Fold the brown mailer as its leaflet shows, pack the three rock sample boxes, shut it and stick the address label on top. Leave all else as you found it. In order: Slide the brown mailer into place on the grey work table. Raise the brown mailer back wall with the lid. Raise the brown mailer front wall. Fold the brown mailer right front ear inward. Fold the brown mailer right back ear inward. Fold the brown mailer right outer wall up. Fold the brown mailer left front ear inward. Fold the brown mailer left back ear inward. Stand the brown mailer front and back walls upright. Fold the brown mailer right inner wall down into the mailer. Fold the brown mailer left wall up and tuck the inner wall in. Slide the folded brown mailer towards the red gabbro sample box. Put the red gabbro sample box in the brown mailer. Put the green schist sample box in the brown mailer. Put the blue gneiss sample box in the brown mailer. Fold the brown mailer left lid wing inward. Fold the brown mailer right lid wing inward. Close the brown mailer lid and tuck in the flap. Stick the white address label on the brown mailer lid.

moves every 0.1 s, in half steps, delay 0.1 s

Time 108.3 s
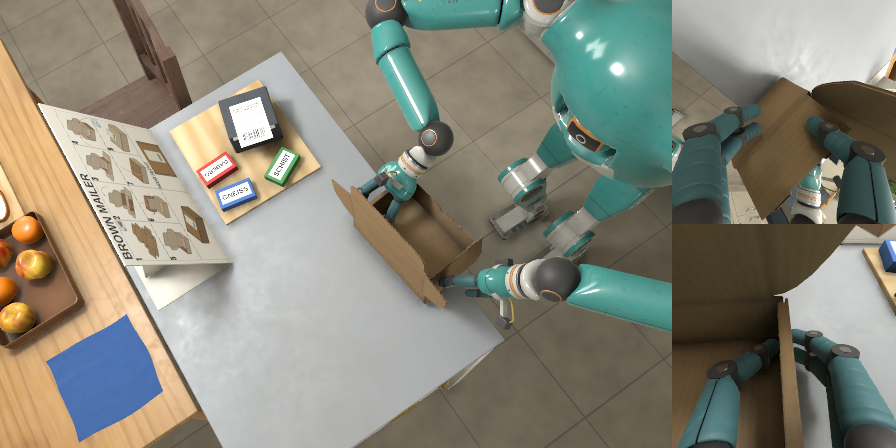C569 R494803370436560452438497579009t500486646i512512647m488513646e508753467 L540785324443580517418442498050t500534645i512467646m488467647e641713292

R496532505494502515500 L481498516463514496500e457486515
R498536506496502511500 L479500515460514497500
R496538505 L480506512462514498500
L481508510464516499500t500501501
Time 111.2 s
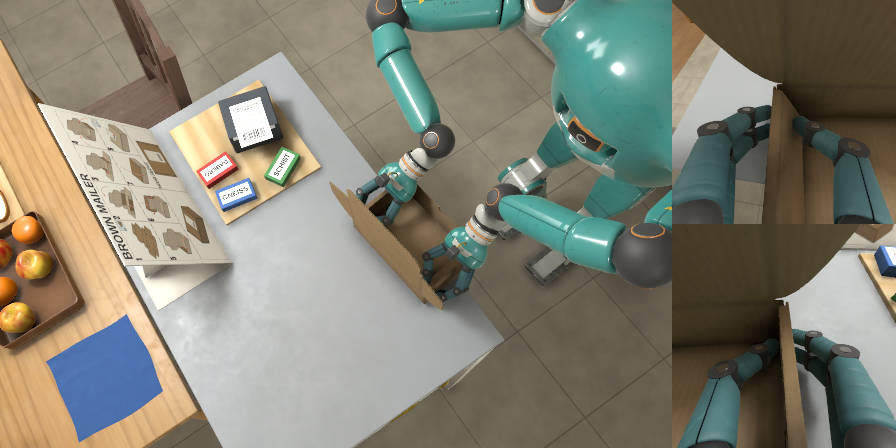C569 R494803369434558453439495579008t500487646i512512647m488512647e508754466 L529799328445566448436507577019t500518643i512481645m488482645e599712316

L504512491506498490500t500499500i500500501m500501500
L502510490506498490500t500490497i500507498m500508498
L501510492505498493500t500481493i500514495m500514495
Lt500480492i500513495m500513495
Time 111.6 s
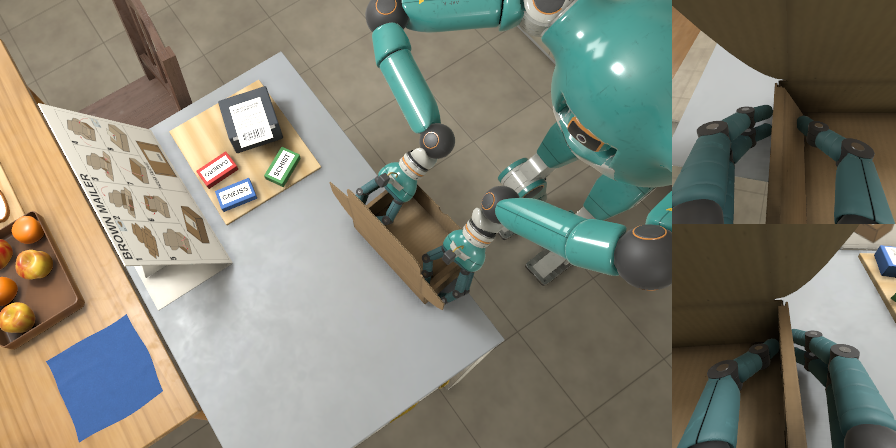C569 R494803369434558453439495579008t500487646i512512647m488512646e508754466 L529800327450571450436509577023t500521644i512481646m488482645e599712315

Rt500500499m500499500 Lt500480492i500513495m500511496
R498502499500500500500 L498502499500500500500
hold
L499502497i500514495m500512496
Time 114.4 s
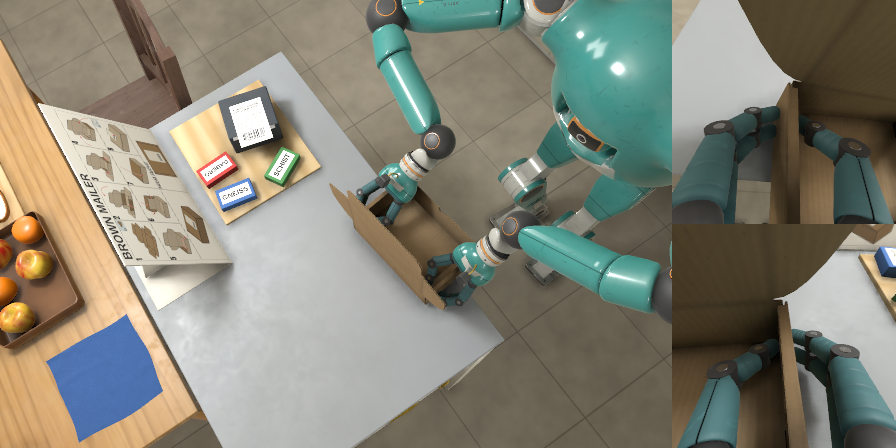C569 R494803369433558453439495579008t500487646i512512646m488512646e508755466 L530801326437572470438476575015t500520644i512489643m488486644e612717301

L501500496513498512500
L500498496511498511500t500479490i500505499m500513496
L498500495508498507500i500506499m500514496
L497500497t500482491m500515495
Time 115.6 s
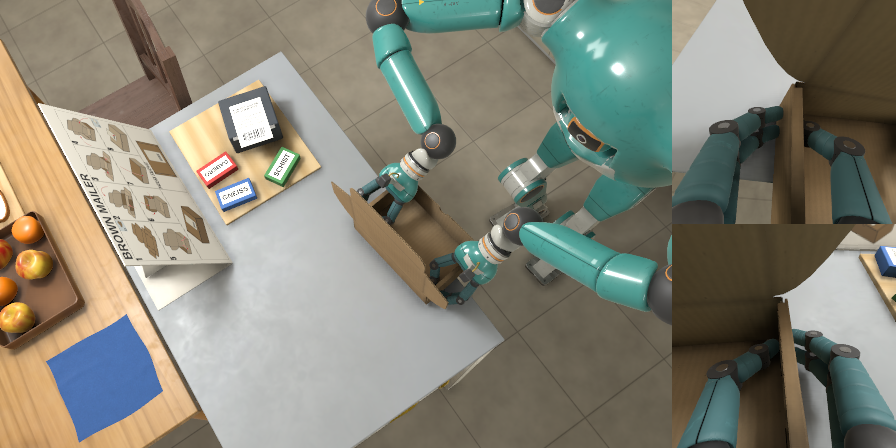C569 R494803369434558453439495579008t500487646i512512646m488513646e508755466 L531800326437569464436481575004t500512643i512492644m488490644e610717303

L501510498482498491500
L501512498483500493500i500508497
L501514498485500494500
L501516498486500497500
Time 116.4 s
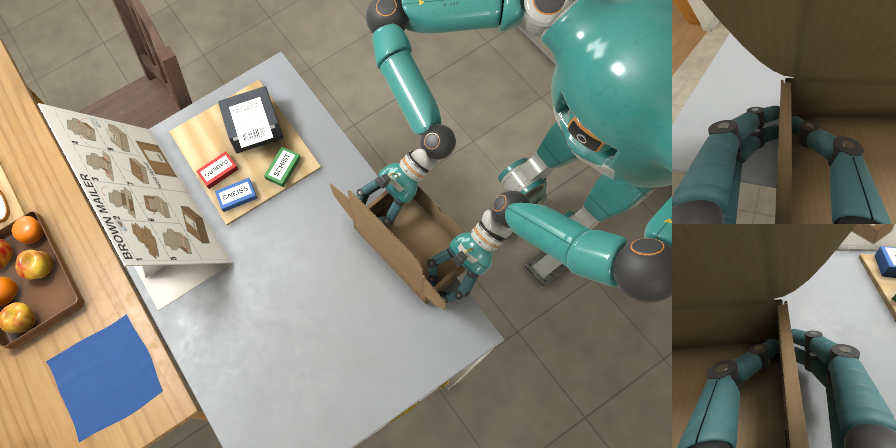C569 R494803369433558453439495579008t500487646i512512647m488513646e508755466 L531801326442562447435504576004t500512643i512490645m488491643e599716312

L503524497491500494500e486510509
Lt500483492i500512494
Ri500499500
hold
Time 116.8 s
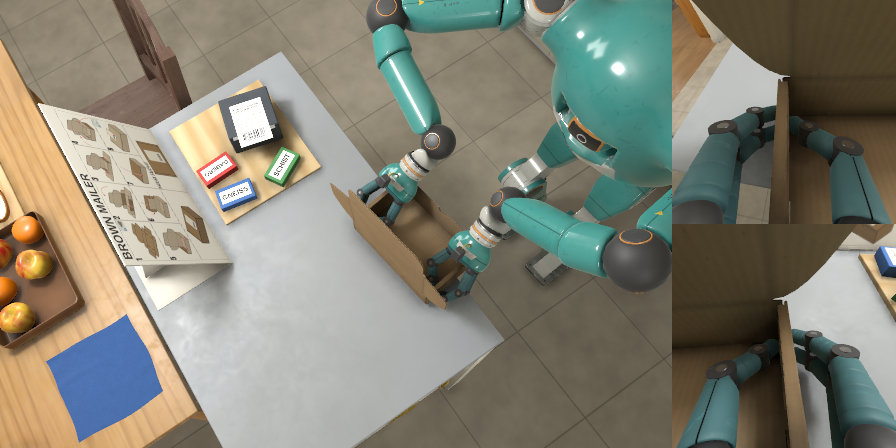C569 R494803369433558453439495579008t500487645i512512647m488513646e508755466 L531801326443559443435510575004t500511643i512489645m488491643e597716315

R494530509
R496522509 L502516494
R496510509t500501500 L502510494
R494498509 L504502495
R494488509 L504498495
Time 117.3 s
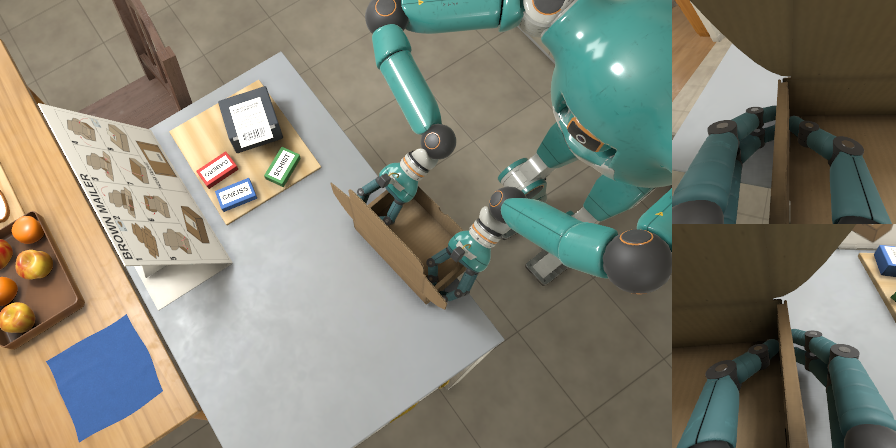C569 R494802369433558453440495580008t500486645i512512647m488513646e508754466 L531801326443560443435510576004t500512643i512490645m488492643e597716315

R495490507i500500499 L502498494
R496494505i500501500
R495496502496498505500i500501500
R495498502t500504499
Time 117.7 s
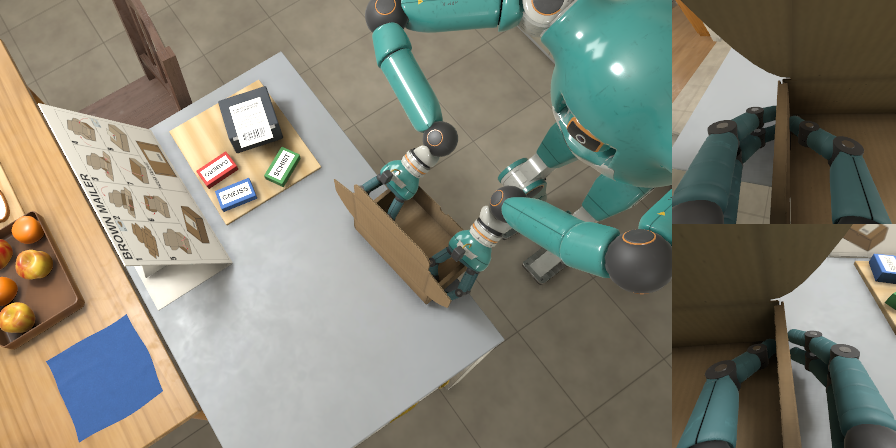C569 R494801370432555451439495579010t500485646i512512646m488513646e508755467 L531800326444560443435510576004t500512643i512490645m488492644e598715315

L501504496
Rt500505498 B507496500
B518490501
Rt500505498 B530483501
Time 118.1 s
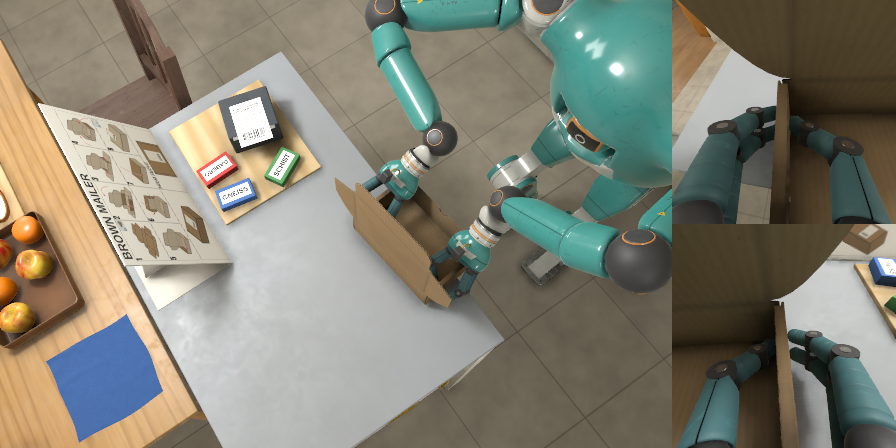C569 R493800370432554451439495579010t500485646i512512646m488513646e507755467 L529800326443560443435510575004t500512643i512490645m488492644e597715315

Rt500506498 B540478501
B547474502
Rt500506498 B551471502
Rt500506498 B552471502
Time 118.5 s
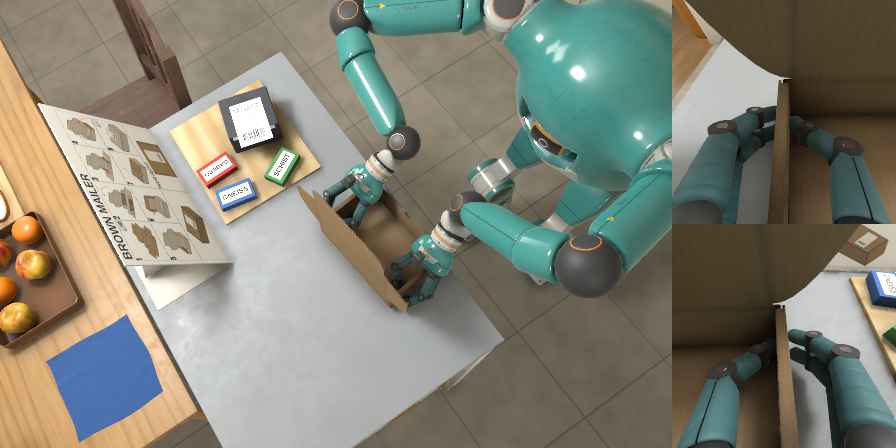C569 R472801367432554450438495578009t500486646i512512646m488513646e489755466 L509800324444560443435510575004t500512643i512490645m488492644e579715313

B550473502
Rt500506498 B544476502
B536480501
Rt500506497 B525486500
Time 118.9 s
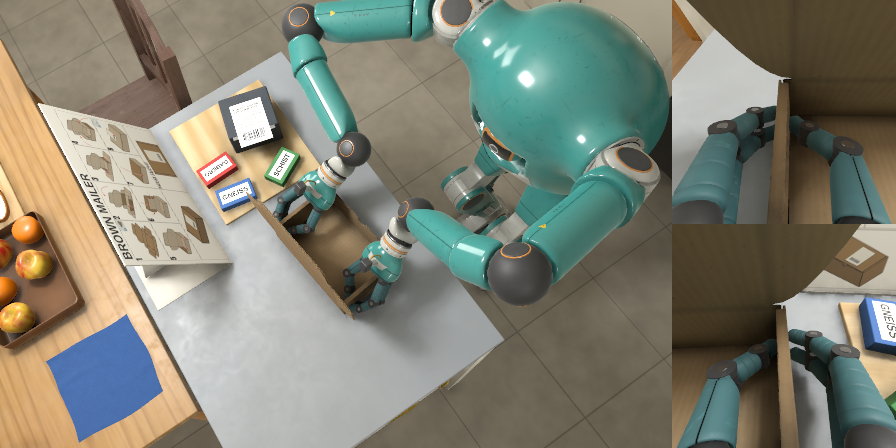C569 R448801365433555450438495578009t500486646i512512646m488513646e463755463 L485801321444560443434511575004t500512643i512490645m488492644e554715311

B512493500
Rt500507497
hold
hold
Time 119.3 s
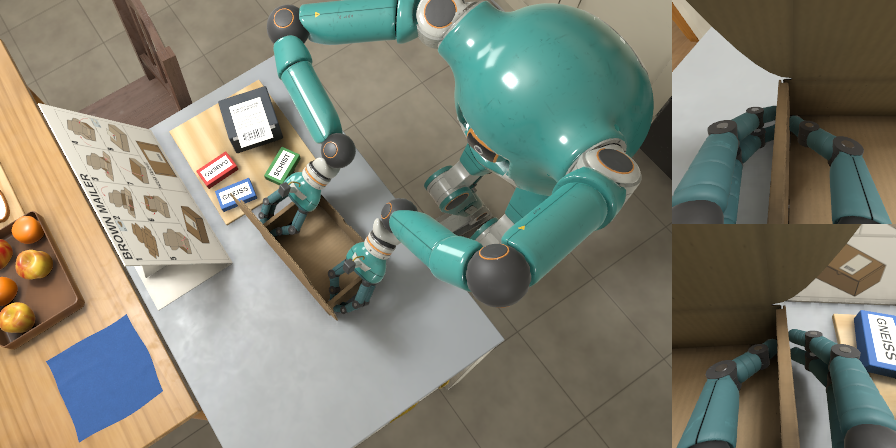C569 R443801364433555450438495578009t500486645i512512646m488513646e455755462 L480800321444560443434510575004t500512643i512490645m488492644e546715310

Rt500507498
hold
hold
R500500500500500500500 L500500500
Li500511495
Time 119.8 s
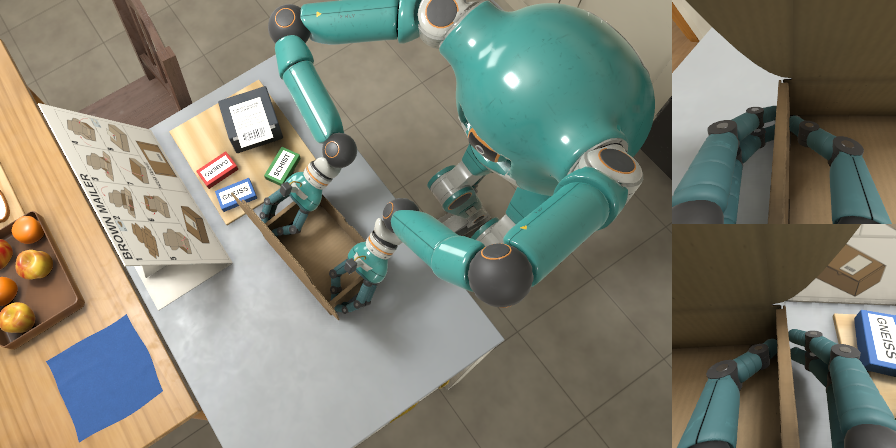C569 R443801364433554450438495578009t500486646i512512646m488513646e456755462 L480800321444560443434510575004t500512643i512490645m488492644e547715310

hold
hold
hold
R500500500500500500500
Rt500505497
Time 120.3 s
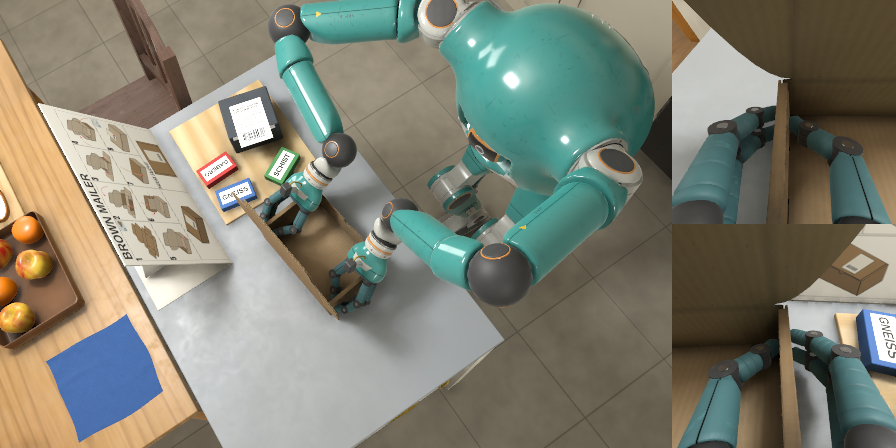C569 R444801364434555449437496577007t500488646i512512646m488513646e456755462 L480800321444560443434511575004t500511643i512489645m488491644e547715311

Ri500499500
Rt500504498
Rt500497498i500505500m500505500 Lt500489495i500508497m500508497
R497498501499502502500t500488499i500514500m500512500 Lt500497499i500502499m500502499
R495496502t500486499i500514500 L500498500t500501500i500499500m500499500
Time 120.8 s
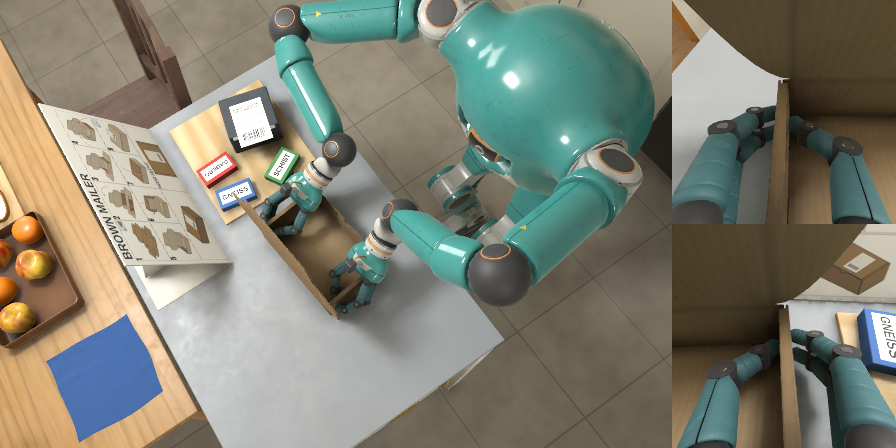C569 R444801364434555449437496577011t500487644i512515647m488515646e456755462 L480800321444560443434511575004t500512643i512489645m488491644e547715310

R497496501t500488501i500508500m500508500 L500496500t500502500i500498500m500498500
R500486500t500494502 L502488501t500503500i500497500m500497500
R507458505499500502500 L507460505t500505500i500493500m500493500
R511430511t500500501 L512432509t500511501i500490500m500489501
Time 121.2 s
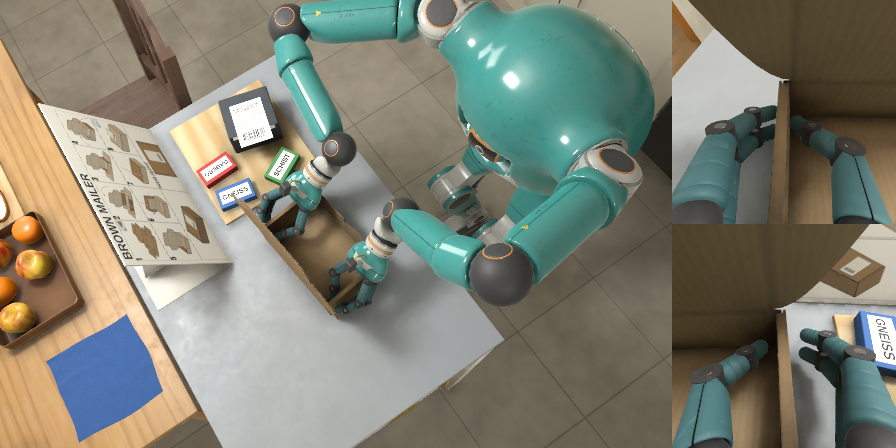C569 R443799364433555449437496578034t500473645i512525647m488524647e456754463 L480798321444560443434511575011t500515644i512486646m488488644e547715310

R514420514 L514420512i500491501m500489502
R514420512t500494500i500506500m500507500 L516422513504498501500i500493501e540468486
R509428514501500498500t500486500i500514500m500515500 L517428511510492502500t500503501m500495501e539476483
R505442515504500495500t500484500i500516500m500517500 L520440504514486503500t500502501e538476487
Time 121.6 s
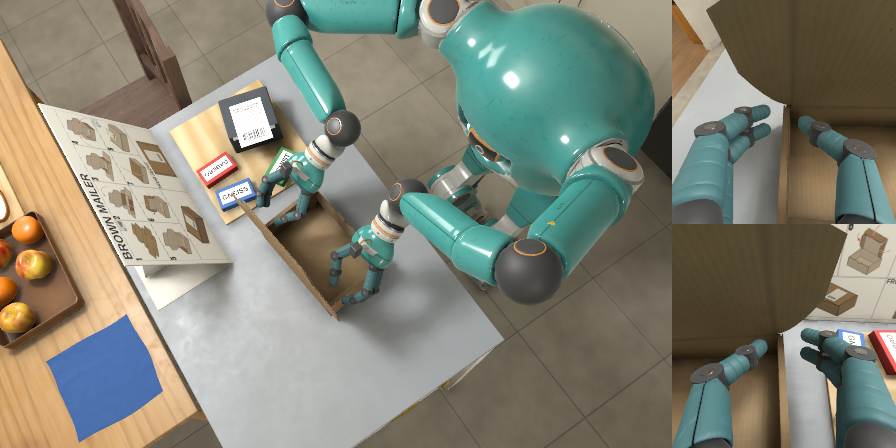C569 R446782367433554449437495578040t500471646i512528647m488528647e456746465 L483781324445561443433508574031t500525645i512477646m488477646e555706309

R498458516505500493500m500512500 L521452502521480506500e535490482
R494472515506500491500 L523466496529474507500i500499500e536508469
R488482514507502492500 L523476490535468510500e537510467
R483488515507502492500 L524480488539466509500
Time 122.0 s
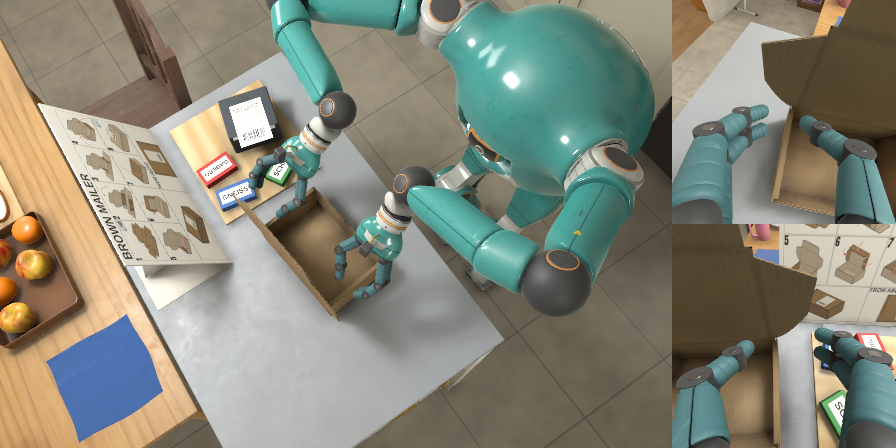C569 R446773371436560452437496578067t500457646i512542647m488542647e457739469 L489772323451569447422492562034t500526645i512475646m488475646e563704304

R483492517506502490500 L524482488539466509500
R485492516507500488500 L524482488539464511500
R485490516508500490500 L524484488539464511500
R485490516508500490500 L524484488539466509500
